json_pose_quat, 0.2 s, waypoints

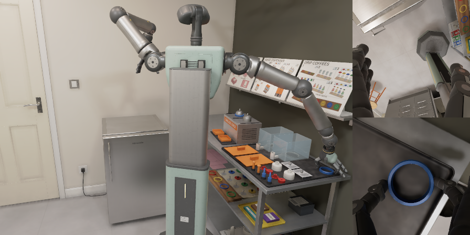R 222 -808 22, 33 -19 -93, -50 -87 0, 72, tips 0 -46 145, 23 94 136, 0 43 146, -23 95 136. L 392 399 564, 0 0 -100, 0 -100 0, 126, tips 0 76 145, 23 -74 147, 0 -74 147, -23 -74 147. Base. Camera -1321 -213 728, 94 22 -27, 23 -97 1
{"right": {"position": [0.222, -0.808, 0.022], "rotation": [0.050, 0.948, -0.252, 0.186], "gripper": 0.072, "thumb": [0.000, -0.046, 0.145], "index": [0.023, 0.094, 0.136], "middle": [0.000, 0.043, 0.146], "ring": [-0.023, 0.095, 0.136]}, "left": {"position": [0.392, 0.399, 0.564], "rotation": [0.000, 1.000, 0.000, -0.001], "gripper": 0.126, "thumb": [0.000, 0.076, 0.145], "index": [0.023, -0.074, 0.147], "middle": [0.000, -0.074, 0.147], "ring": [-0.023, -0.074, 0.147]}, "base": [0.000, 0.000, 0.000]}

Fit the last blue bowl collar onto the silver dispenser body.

{"right": {"position": [0.222, -0.807, 0.021], "rotation": [0.047, 0.948, -0.253, 0.187], "gripper": 0.057, "thumb": [0.000, -0.035, 0.144], "index": [0.023, 0.087, 0.140], "middle": [0.000, 0.024, 0.144], "ring": [-0.023, 0.089, 0.139]}}
